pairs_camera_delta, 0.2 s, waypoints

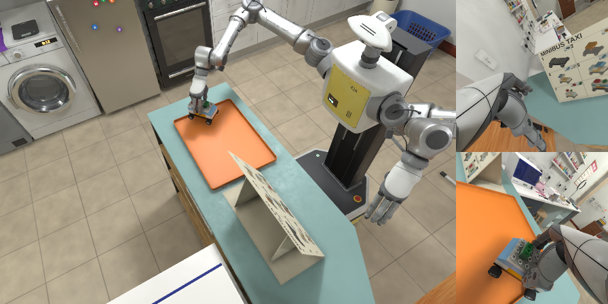R -125 -225 1422, 4 61 79, -39 74 -55, 59, tips 13 17 134, 25 94 139, 7 90 136, -11 46 60. L 446 145 868, 4 60 80, 60 -65 46, 104, tips 9 10 133, 25 -112 135, 6 -113 135, -11 -113 131. Base. Camera 1089, -5 -61 -79

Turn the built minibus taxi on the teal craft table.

R: position x=-13 y=-58 z=+42 rotation rx=-1.2 ry=-16.2 rz=-21.9 grip=-15 thumb thumb_x=-1 thumb_y=+23 thumb_z=-5 index index_x=+0 index_y=+1 index_z=-1 middle middle_x=+0 middle_y=-21 middle_z=-5 ring ring_x=+0 ring_y=+0 ring_z=+0 | L: position x=+0 y=+0 z=+0 | base forward=+0 left=+0 turn_left=+0.0
